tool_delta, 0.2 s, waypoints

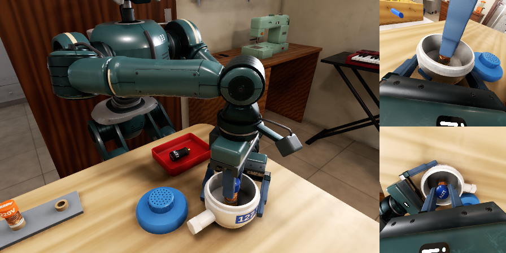R 74 321 319, 0 100 1, -50 1 -86, 30. L 76 376 324, -34 31 -89, -93 0 36, 106. Base. Camera 401, -1 51 86, 100 3 0

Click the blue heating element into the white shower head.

R500500499500500500517 L499500499500500500490 B500500500
